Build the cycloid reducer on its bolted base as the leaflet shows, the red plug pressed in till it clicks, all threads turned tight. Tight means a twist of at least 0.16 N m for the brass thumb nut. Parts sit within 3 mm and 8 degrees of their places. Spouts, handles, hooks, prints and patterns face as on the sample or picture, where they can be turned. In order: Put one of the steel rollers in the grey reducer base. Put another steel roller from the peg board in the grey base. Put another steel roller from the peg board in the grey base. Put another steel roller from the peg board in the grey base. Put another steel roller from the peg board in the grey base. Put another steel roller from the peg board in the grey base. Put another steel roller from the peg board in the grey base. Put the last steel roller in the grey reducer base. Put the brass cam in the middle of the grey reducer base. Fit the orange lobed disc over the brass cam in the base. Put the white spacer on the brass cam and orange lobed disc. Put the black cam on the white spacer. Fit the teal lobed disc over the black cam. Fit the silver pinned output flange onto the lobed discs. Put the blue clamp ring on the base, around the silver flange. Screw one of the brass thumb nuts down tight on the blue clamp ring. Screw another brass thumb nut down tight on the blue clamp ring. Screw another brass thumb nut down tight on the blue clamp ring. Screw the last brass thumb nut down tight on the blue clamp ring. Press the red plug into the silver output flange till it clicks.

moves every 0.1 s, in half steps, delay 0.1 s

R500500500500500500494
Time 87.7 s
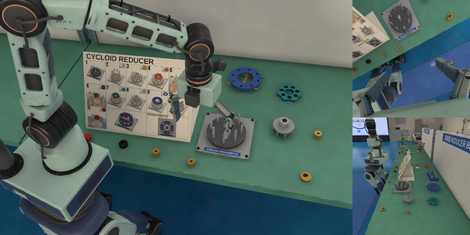C547 R502684411500600500588500453138e421581404

R499498517
R500494543500500500484
R500488576
R498484604500500500481
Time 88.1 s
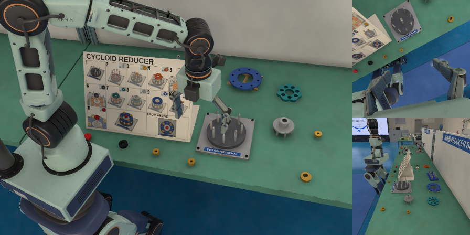C547 R502683418500600500588500453122e421581404

R497482622
R498480627502498501481
R498480627
R499482623502500501481
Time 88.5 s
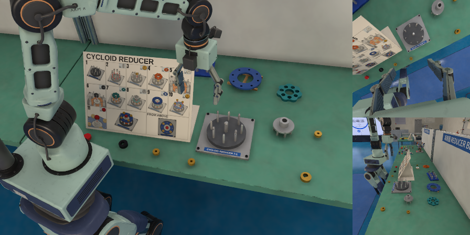C547 R501679443500600500589500454097e424582408

R498484624501500498500
R498486624501498498481e552520525
R497490626
R499496623503500500480
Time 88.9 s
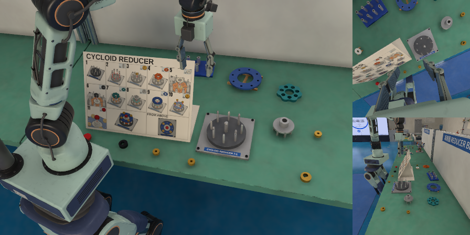C547 R500676470500600500589500455073e434585413

R493506624
R491518624502498501479
R488534617
R483552611501500498481
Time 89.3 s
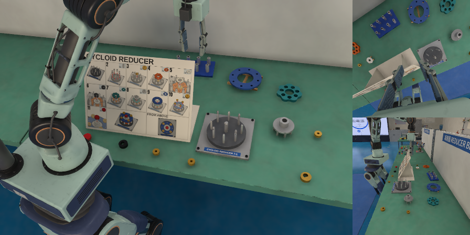C547 R498678497499600500589501455047e446593425

R477564606
R475572602501500498489
R475580595
R473582590
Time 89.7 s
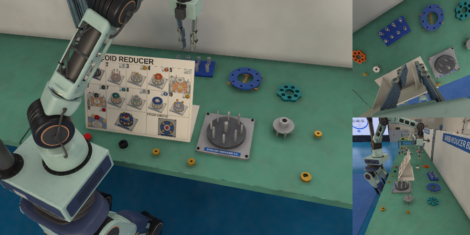C547 R493692519499600499589500455028e454603441

R470582588e514558567
R469584590503502500500e510564569
R473582588e502570570
R470584588e494578576
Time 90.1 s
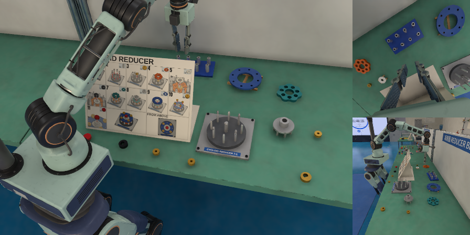C547 R486710539499600499589501454028e457616457

R471582584501500498500e487580573
R474576576e482580567
R482562557e485566549
R491548531e493542525
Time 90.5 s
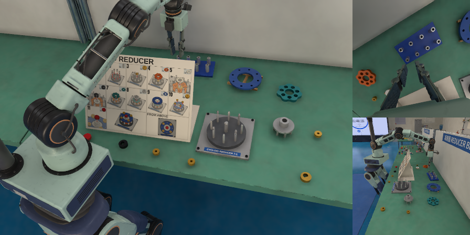C547 R480727556499600499589500454028e454635473

R499528512
hold
R503500500501502498500
hold
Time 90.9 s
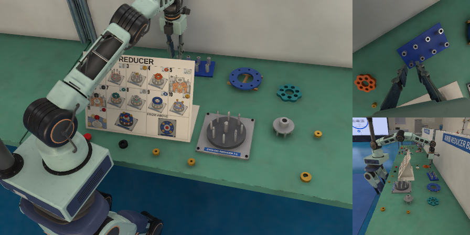C547 R479732558500600500589500454028e453641477

R500500500500500500500
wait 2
R498502499
R497514498
R495528496
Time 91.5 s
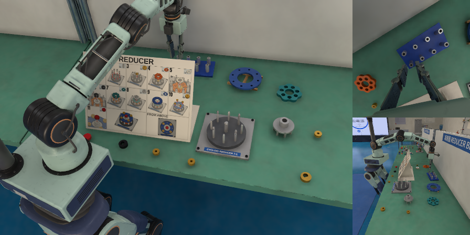C547 R479732558500600500589500454028e453641477

R495538496
R495538496
R498534499
R500526500500500500495
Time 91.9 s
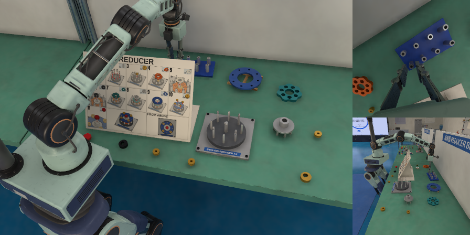C547 R478739558500600500588500453028e454643477

R500516500
R500508500500500500473
hold
hold
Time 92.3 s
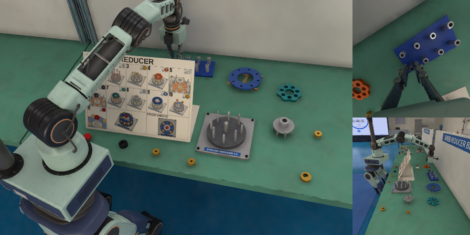C547 R478743558500600500588500453018e454645478

hold
hold
hold
R500496500
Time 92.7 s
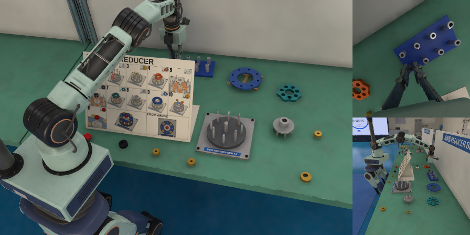C547 R478743558500600500588500453015e454645478

R501474498
R504452495
R518444473
R536448450500502500500
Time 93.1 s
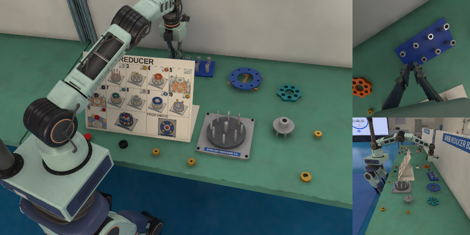C547 R479738557500600500588500453015e454642477

R556454424499504502500
R568460408498506503500e541452430
R570466402498506503500
R570466402498506503500
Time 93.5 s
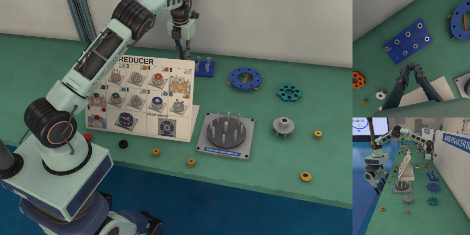C547 R490728542500600500587500451015e460629465

R571466401
R571466401499504502500
R570468400499506502500
R568470396498506503500
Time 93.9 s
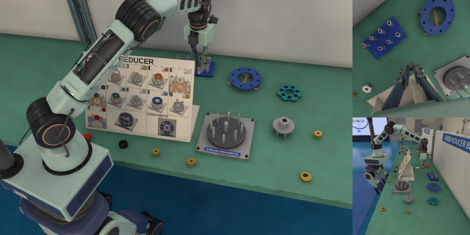C547 R505721521498600499585501448015e466621450

R560476389499506502500e516476429
R549484387497506500500e510474427
R535492383498504499500
R521502380498504499500
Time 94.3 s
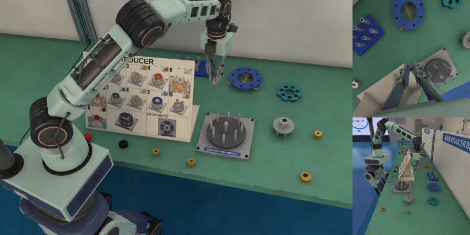C547 R518716498497600499583502444015e469615434

R511508375501506498500
R505510375501506498500
R499512376501504498500
R500514382498504499500
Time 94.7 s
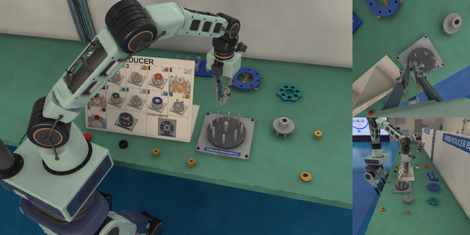C547 R522717471499600500581501441015e465606418

R500520399498504499500e486486449
R499526426
R499530462500502500500
R501532486
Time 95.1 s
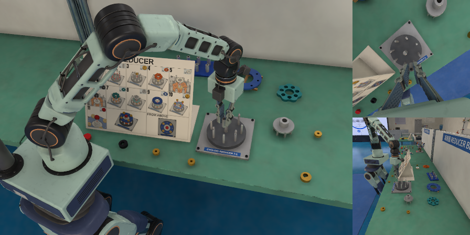C547 R522721449500600500579500439015e462602407

R501520498498500499500
R499508502
hold
hold
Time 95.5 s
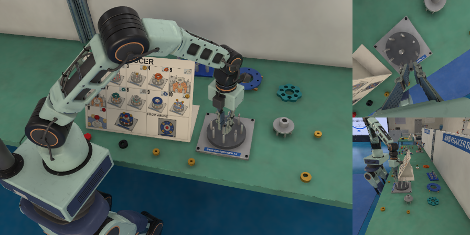C547 R522726448500600500579500439015e463604407

hold
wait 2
R498508499
R498516499
R498526499
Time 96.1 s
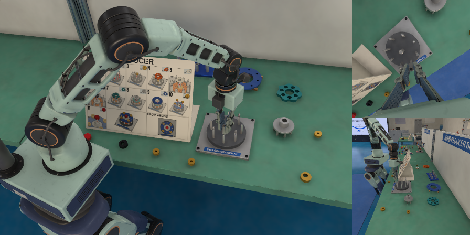C547 R521726447500600500579500439015e463604407

R500530500
R500542500
R500550500
R500542500
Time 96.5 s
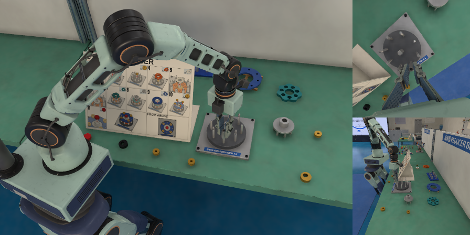C547 R521733447500600500579500439015e466607408

R501526498
R500510500
hold
hold
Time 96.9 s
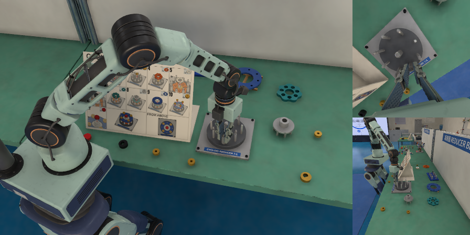C547 R521739447500600500579500439015e469610409

R500500500
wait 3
R502500501500500500510
hold
R500502500
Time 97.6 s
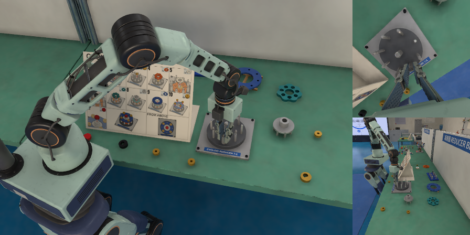C547 R521739447500600500579500439016e469610409

hold
R500490500
R500466500
R499442502
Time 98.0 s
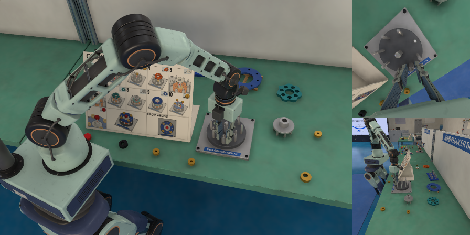C547 R521738447500600500579500439025e469609409

R499424504
R500422523
R502444560
R502470592
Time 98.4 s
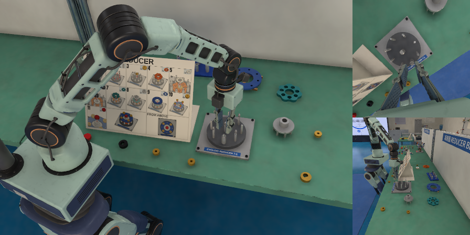C547 R521724449500600500579500439025e462603408

R505480612500500503500
R503480621e523528555
R502482622
R496486623503500500503
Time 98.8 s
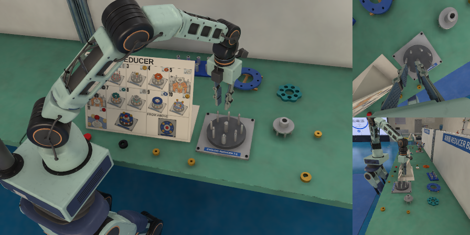C547 R522718472499600500579501439025e465606419

R489490623
R479496620
R467506616502500497500
R455516614
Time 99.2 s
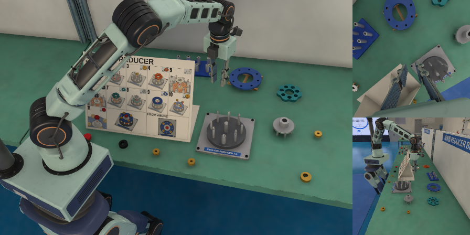C547 R519715498499600501579501439028e467613435

R448526611504500495500
R444534606e488532561
R442534602505500496500
R441538603505500496500
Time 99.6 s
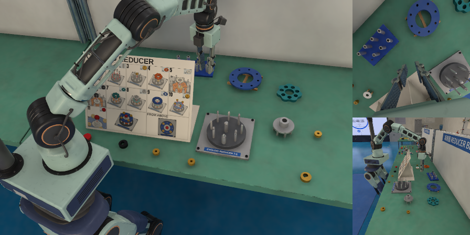C547 R508720522501600502579500439028e465620450

R442538602505500496500
R442538599504500495500
R447534588504500495500
R457532573
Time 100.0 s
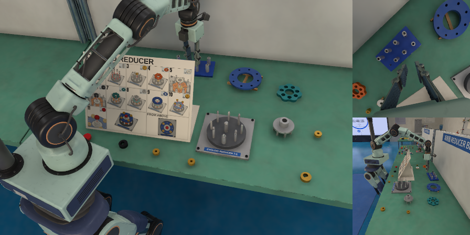C547 R495729544504600504579500438028e460629464

R476532545
R491526518503500500500
R498514506
hold
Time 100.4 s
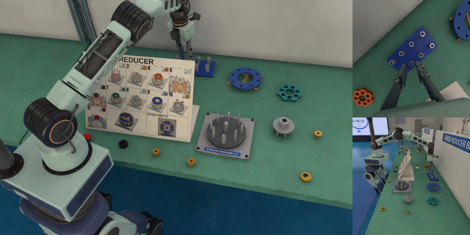C547 R489735554505600506579500438028e456636473

hold
hold
hold
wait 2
R503514500
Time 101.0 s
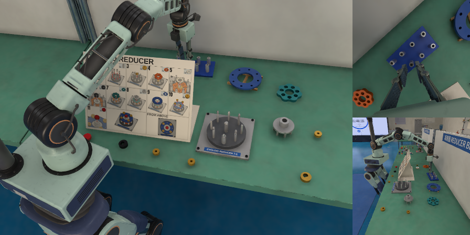C547 R489736555505600506579500439028e456636472

R503530500
R502536501
R502530501500500500495
R500518500
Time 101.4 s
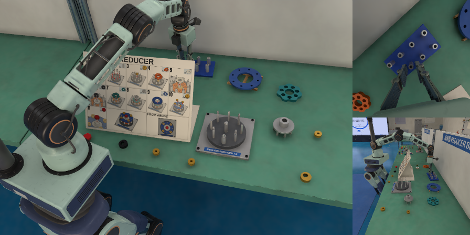C547 R489741555505600506579500439028e457639473

R500508500500500500472
hold
hold
hold
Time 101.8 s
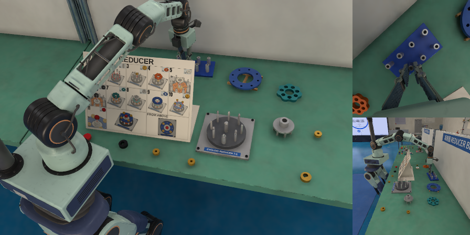C547 R489743555505600506579500439015e457641474

hold
hold
R500496500
R500478500
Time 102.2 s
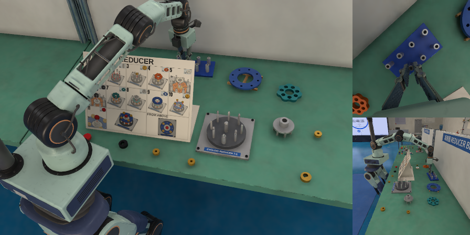C547 R489743555505600506579500439015e457641474

R502456497
R513444480e508462473
R526446457e517454458
R541450430e524446443
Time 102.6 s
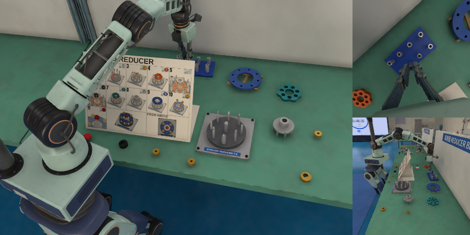C547 R491734552505600506579500439015e457636471

R551454413499500502500
R556458407498500503500
R556460407498502503500
R555462406
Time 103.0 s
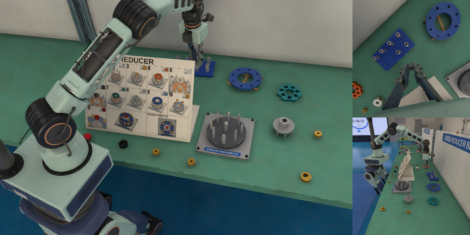C547 R502724533504600506579501438015e462624457

R554460403
R554464403496500502500
R555470399e514476435
R549482397
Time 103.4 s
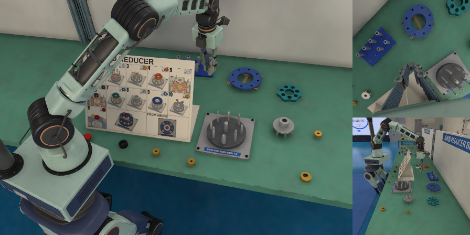C547 R514716513503600505578501438015e465615443

R544488390
R535498388
R528506388500500500500
R524510387501500498500
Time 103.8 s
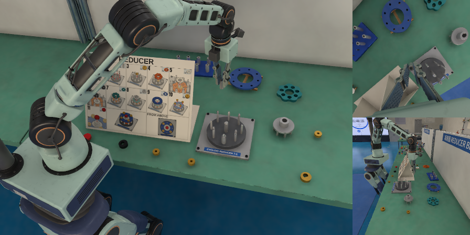C547 R523715489503600505578501438015e466610429

R523512384
R522512386
R521514387500502500500e496490436
R519514396e495494441
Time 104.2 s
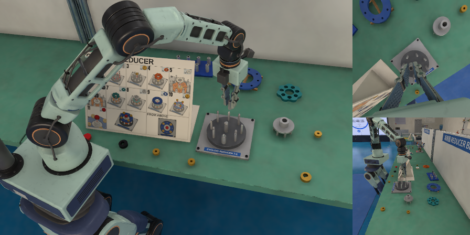C547 R529717465504600506578500438015e465605415

R514514413500500497500e495496454
R509518446
R505522474
R502516491
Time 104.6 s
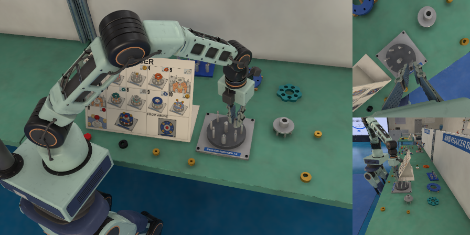C547 R531721449505600506578500438015e464604405

hold
R500500500
hold
hold
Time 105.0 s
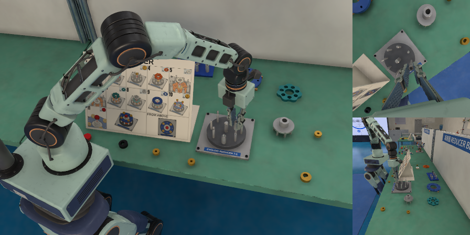C547 R531723448505600506578499438015e465605405

hold
hold
R500508500502500501500
R500518500
R500522500
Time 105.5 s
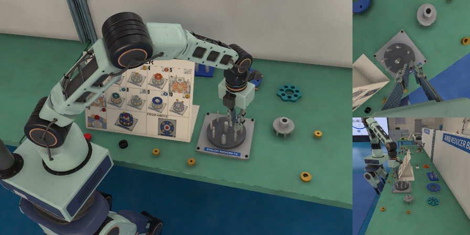C547 R531724448505600506578500438015e465606404

R500518500
R499514502
R498510503
R500506500
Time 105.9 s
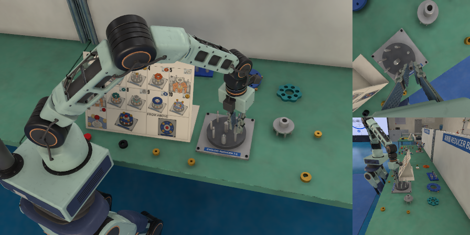C547 R531727448505600506578500438015e467607405

R504506498
hold
R500508500
hold
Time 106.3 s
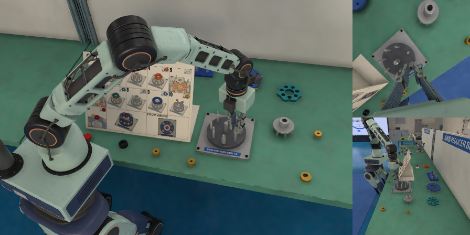C547 R531727448504600507578501438015e467608405

hold
R500506500
R498504499
hold
R499502502
hold
